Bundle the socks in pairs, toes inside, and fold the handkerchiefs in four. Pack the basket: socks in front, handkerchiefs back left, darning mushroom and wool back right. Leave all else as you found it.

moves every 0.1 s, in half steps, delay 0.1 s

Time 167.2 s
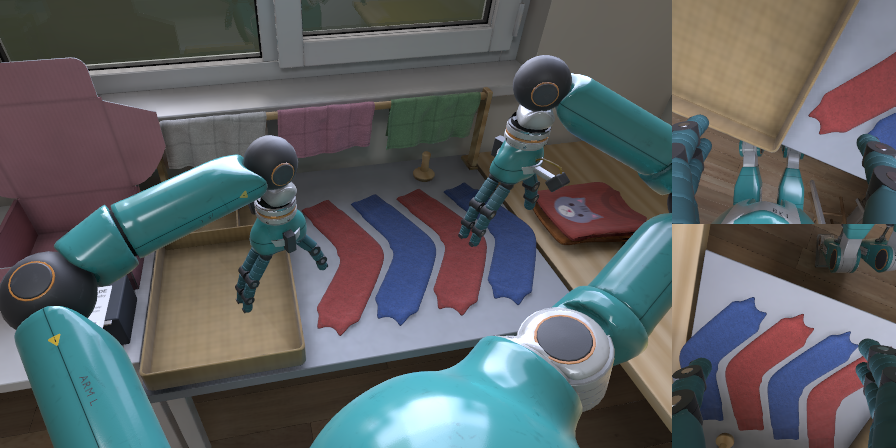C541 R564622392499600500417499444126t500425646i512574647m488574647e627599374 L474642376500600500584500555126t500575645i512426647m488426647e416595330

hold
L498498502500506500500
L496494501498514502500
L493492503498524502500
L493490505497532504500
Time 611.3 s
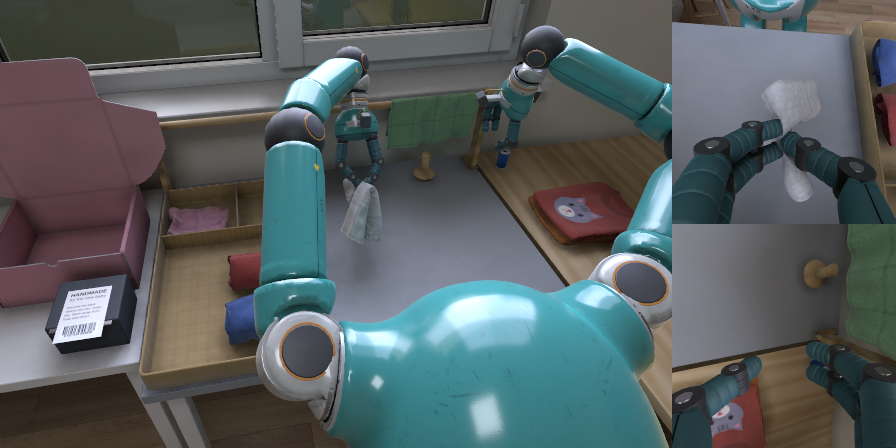C541 R582627469493594533482466592039t500471646i512528647m488527647e645598411 L509636439510581442402498481000t500506643i512493645m488493646e479589401

Le512492498
hold
hold
hold
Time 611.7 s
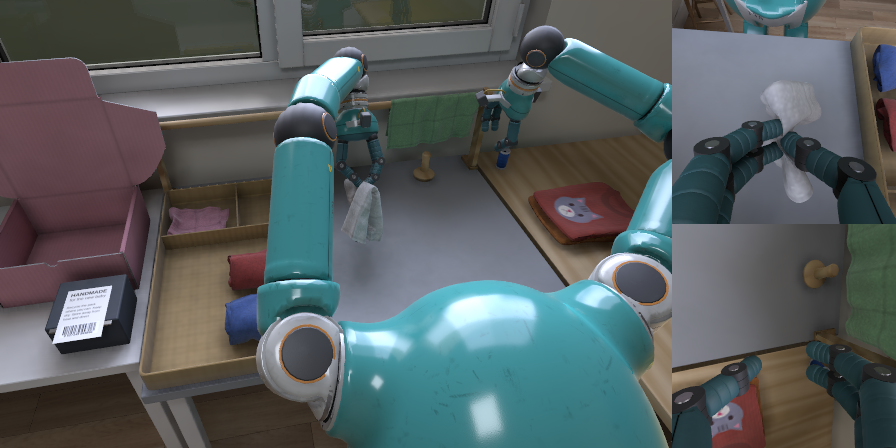C541 R582627469493594533482466592039t500471646i512528647m488527647e645598411 L509636438511580441402499481000t500506643i512493645m488493646e483586400

hold
hold
hold
hold
hold
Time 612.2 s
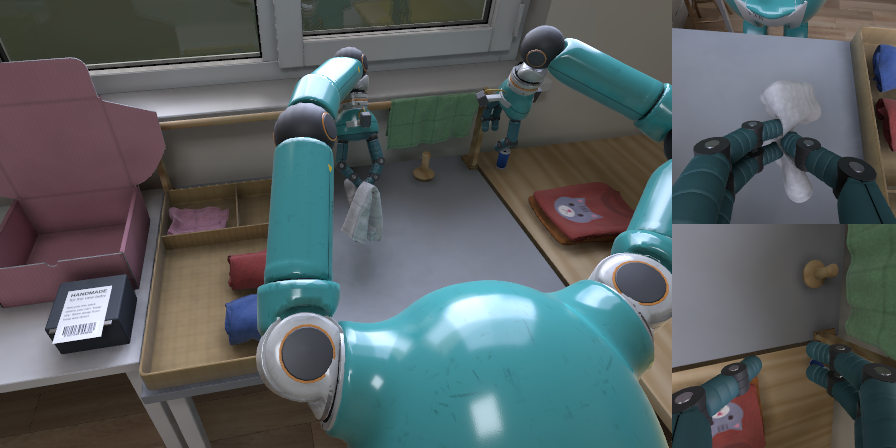C541 R582627469493594533482466592039t500471646i512528647m488527647e645598411 L509636438511580441402499481000t500506643i512493645m488493646e483586400

hold
L498500502
L483498503508498501500
L469496505515496505500e461470481
L454492507523496506500e441462474
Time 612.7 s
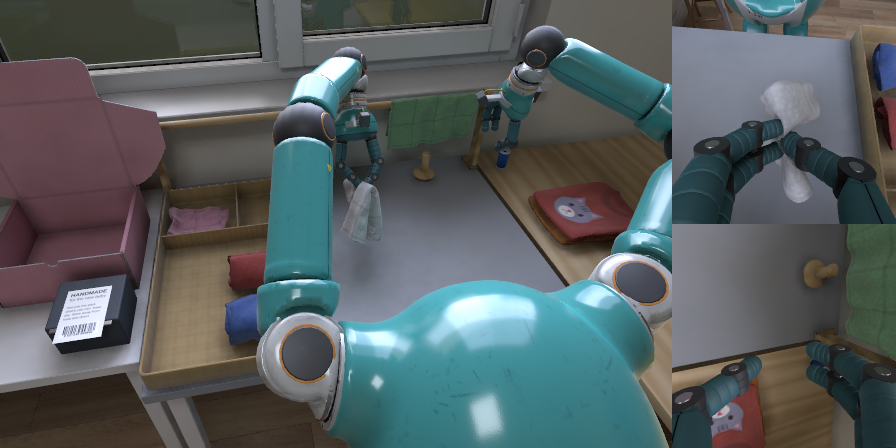C541 R582627469493594533482466592039t500471646i512528647m488527647e645598411 L508636438511581443402499480000t500506643i512493645m488493646e482585400

L448492508527496509500e433462466
L446492509529494509500e431466464
L444492509531494507500e427470461
L444492509531494507500e425480461
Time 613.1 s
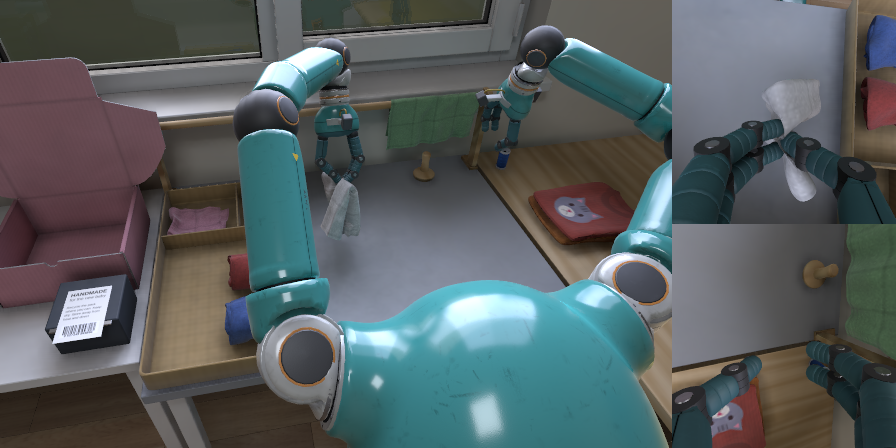C541 R582627469493594533482466592039t500471646i512528647m488527647e645598411 L497635440508591460403498476000t500506643i512493645m488493646e468577393

L444492507527494509500e429490464
L442494505521486508500e434502471
L441494502515476507500e437510475
L439496502509472506500e443518478
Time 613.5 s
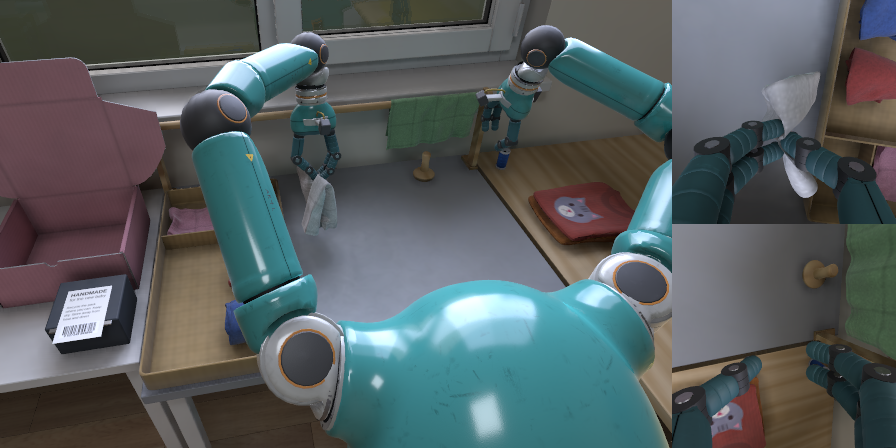C541 R582627469493594533482466592039t500471646i512528647m488527647e645598411 L484633443505598480405498469000t500506643i512493645m488493646e453575385

L441496500507472505500e448520481
L441498498509470506500e451518478
L441496498509470506500
L439496500507472505500
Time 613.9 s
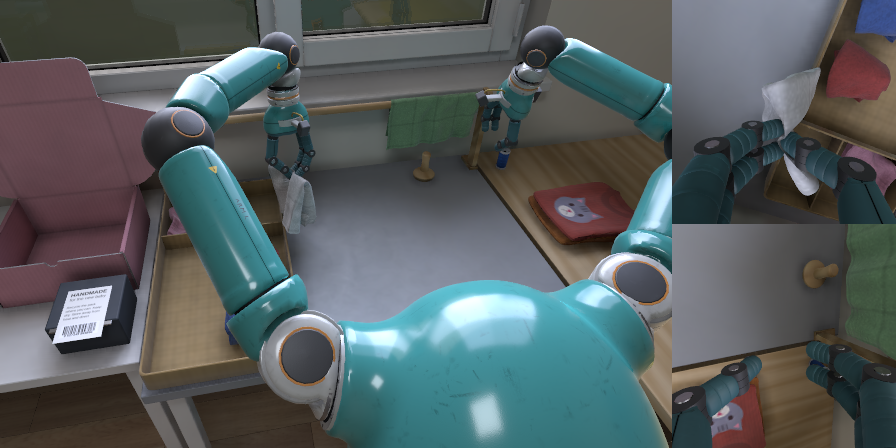C541 R582627469493594533482466592039t500471646i512528647m488527647e645598411 L471632443504599488414498449000t500506643i512493645m488493646e441579381

L441494500509472506500e468506474
L441496500509470506500e464514476
L443496499507472505500
L451496500507476505500
